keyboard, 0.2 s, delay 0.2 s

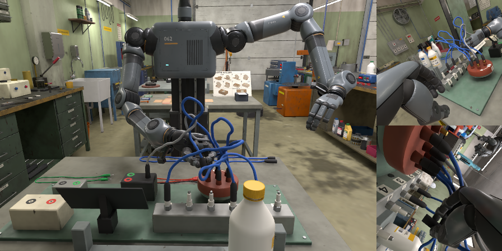R 36 288 628, 20 13 -97, 98 -3 20, 9, tips 19 33 123, 25 60 125, 6 57 123, -14 43 56. L 427 249 833, -39 91 -14, 51 34 79, 24, tips 17 -26 123, 25 -67 125, 6 -67 125, -13 -40 67. Base. Camera 473, 0 28 96, 100 1 0

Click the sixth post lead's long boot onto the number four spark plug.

R> d3 f5 s7 k1 e1 x9
